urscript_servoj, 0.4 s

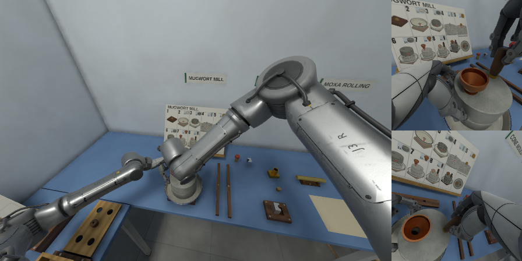R joints 111 12 -111 112 74 -78 155, 534 96 204, 0 0 -100, 86 -51 0, 18, tips 16 32 134, 27 65 135, 6 67 135, -11 46 60. L joints 14 53 -31 117 63 -43 37, 554 202 110, -14 -60 -79, -96 26 -3, 79, tips 10 0 134, 26 -103 135, 7 -87 135, -11 -45 66. Torso joints 783. Base. Camera 142 17 717, 80 13 -59, 16 -99 0
servoj([1.9417, 0.2181, -1.9440, 1.9573, 1.2879, -1.3608, 2.7124]) # right
rq_move(211) # right
set_thumb([0.016, 0.032, 0.134]) # right
set_index([0.027, 0.065, 0.135]) # right
set_middle([0.006, 0.067, 0.135]) # right
set_ring([-0.011, 0.046, 0.060]) # right
servoj([0.2442, 0.9337, -0.5488, 2.0502, 1.0973, -0.7429, 0.6535]) # left
rq_move(61) # left
set_thumb([0.010, 0.000, 0.134]) # left
set_index([0.026, -0.103, 0.135]) # left
set_middle([0.007, -0.087, 0.135]) # left
set_ring([-0.011, -0.045, 0.066]) # left
set_torso([0.783])
set_base([0.000, 0.000, 0.0000])

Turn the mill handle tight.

servoj([1.9433, 0.2175, -1.9421, 1.9559, 1.2895, -1.3613, 2.7093]) # right
rq_move(207) # right
set_thumb([0.016, 0.031, 0.134]) # right
set_index([0.027, 0.066, 0.135]) # right
set_middle([0.006, 0.068, 0.135]) # right
servoj([0.2439, 0.9333, -0.5492, 2.0510, 1.0974, -0.7429, 0.6537]) # left
rq_move(57) # left
set_thumb([0.010, 0.001, 0.134]) # left
set_index([0.026, -0.104, 0.135]) # left
set_middle([0.007, -0.088, 0.135]) # left
set_ring([-0.011, -0.045, 0.065]) # left
